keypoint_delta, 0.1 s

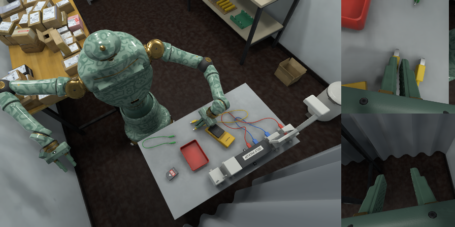R -623 925 171, 43 67 -61, -82 0 -58, 40. L 47 1073 427, -60 76 -24, -44 -7 89, 6. Base. Camera 1104, -10 90 43, 99 11 0

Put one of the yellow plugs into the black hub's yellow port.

R501500499500501500500501500 L501506496502503499506501491 B500500500
